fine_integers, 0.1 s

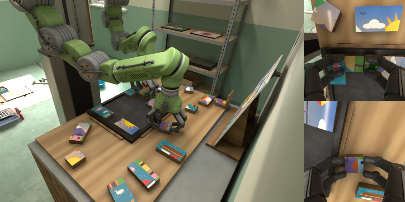R 606 -68 875, 0 0 -100, 95 30 0, 38, tips 18 -27 130, 18 27 130, -18 27 130, -18 -27 130. L 390 60 884, 0 0 -100, 100 -1 0, 46, tips 18 31 130, 18 -31 130, -18 -31 131, -18 31 130. Base. Camera 858 -512 1323, -49 68 -55, 79 61 5
60567,-6834,87456,18534,25345,-7,3799,1843,-2737,12999,1842,2661,12968,-1842,2655,12974,-1842,-2671,12961,39007,6023,88397,22323,22060,-40,4583,1842,3131,13047,1842,-3052,13040,-1842,-3099,13052,-1842,3099,13033,0,0,0

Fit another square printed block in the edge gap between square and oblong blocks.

60558,-6843,87326,18541,25351,-26,2323,1844,-2481,12886,1842,2062,12768,-1842,2056,12775,-1842,-2070,12761,39028,6000,88379,22325,22061,-46,4726,1842,3191,13047,1842,-3141,13036,-1842,-3223,13050,-1842,3215,13028,12,0,-1
